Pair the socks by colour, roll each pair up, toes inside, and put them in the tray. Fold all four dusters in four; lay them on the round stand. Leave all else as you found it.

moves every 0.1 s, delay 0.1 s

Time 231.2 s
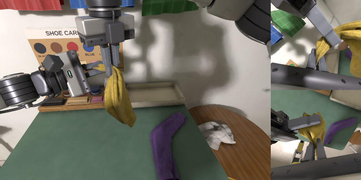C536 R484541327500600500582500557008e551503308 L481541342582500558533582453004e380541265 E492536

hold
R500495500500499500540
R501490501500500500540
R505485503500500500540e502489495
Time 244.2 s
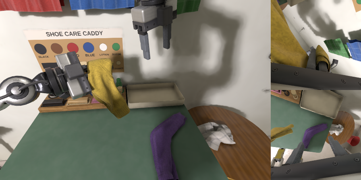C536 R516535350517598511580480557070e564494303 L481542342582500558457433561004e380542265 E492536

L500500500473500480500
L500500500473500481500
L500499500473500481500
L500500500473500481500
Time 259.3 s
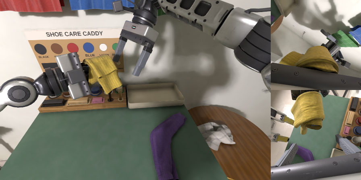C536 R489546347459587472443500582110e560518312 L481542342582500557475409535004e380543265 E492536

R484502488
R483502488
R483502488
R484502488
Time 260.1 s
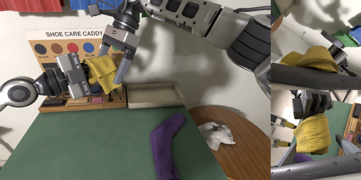C536 R477548338459587472443500582110e556518313 L481542342582500557475409535004e380543265 E492536

hold
hold
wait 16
R500500500500500500497
hold
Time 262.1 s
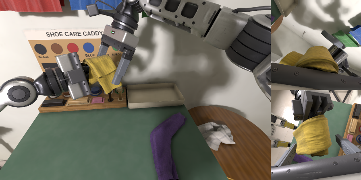C536 R476548337459587472443500582110e556518313 L481542342582500557475409535004e380543265 E492536

R499500501500500500497
hold
R499500501499500500497
R499500501
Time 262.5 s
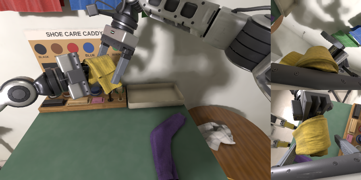C536 R476548338459587472443500582104e555518313 L481542342582500557475409535004e380543265 E492536

R499500501500500501497
hold
R500500501500500500497
hold
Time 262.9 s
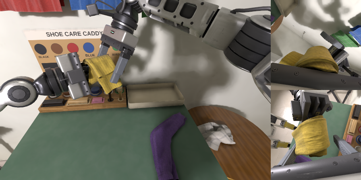C536 R476547338459586471443500582095e555518313 L481542342582500557475409535004e380543265 E492536

R500500500500500500497
hold
R500500500500500500497
hold
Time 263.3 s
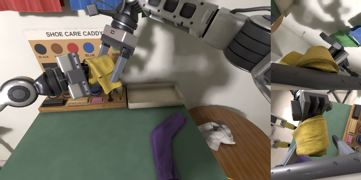C536 R476547338459586471443500582092e555518313 L481542342582500557475409535004e380543265 E492536

R500500500500500500497
hold
R500500500500500500497
hold
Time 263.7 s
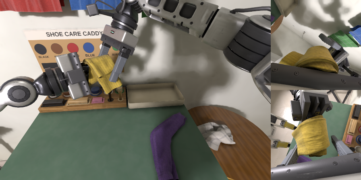C536 R476547338459586471443500582086e555518313 L481542342582500557475409535004e380543265 E492536

R500500500500500500497
hold
R500500500500500500497
hold
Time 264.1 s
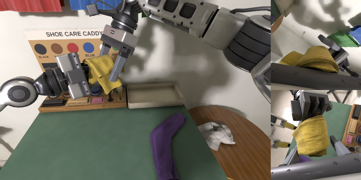C536 R476547338459586471443500582080e555518313 L481542342582500557475409535004e380543265 E492536

R500500500500500500497
hold
R500500500500500500497
hold
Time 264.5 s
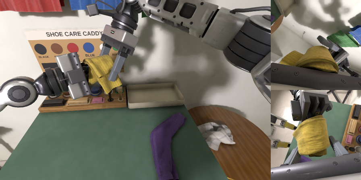C536 R476547338459586471443500582074e555518313 L481542342582500557475409535004e380543265 E492536

R500500500500500500497
hold
R500500500500500500497
hold
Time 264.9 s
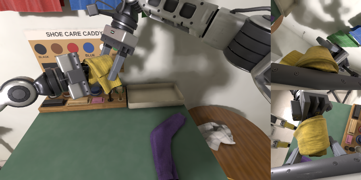C536 R476547338459586471443500582065e555518313 L481542342582500557475409535004e380543265 E492536

R500500500500500500497
hold
R500500500500500500497
hold
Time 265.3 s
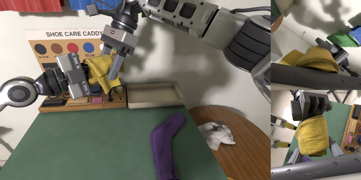C536 R476547338459586471443500582062e555518313 L481542342582500557475409535004e380543265 E492536

R500500500500500500497
hold
R500500500500500500497
hold
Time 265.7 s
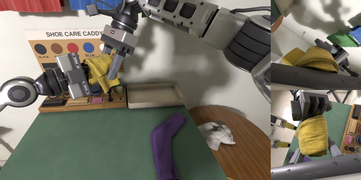C536 R476547338459586471443500582056e555518313 L481542342582500557475409535004e380543265 E492536

R500500500500500500497
hold
R500500499500500500497
hold
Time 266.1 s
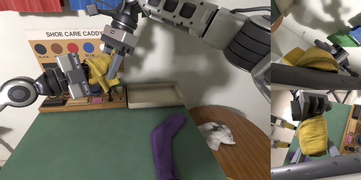C536 R476547338459586471443500582051e555518313 L481542342582500557475409535004e380543265 E492536

hold
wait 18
R500500501500500500503 L499500501499500500510
L499500501499500500508
R499500501
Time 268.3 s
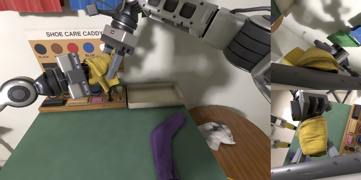C536 R476547338459586471443500582052e555518313 L481542342582500557476410535009e380543265 E492536

R499501501500500499497 L500500500
hold
hold
hold
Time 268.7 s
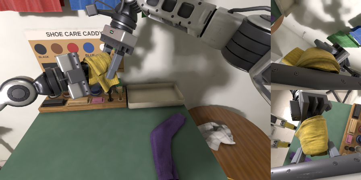C536 R475548339459587471443501582049e554518313 L480542342582500557476410535011e380544265 E492536

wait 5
R501500502
R502500503
R504500504501500500500
R506500505
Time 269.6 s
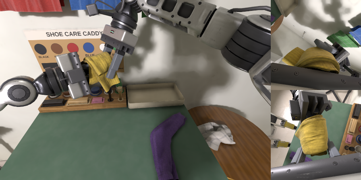C536 R476548339460587471442501582049e554518313 L481542343582500557476410535011e380544265 E492536

R507500506
R507500506501500501503
R507500506
R506500505
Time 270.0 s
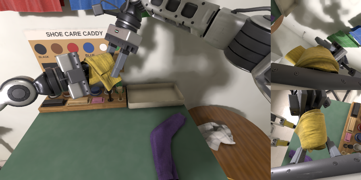C536 R479548341459587472442499582052e555518313 L481542342582500557476410535012e380543265 E492536

R504500504
R503500502
R502500501
hold
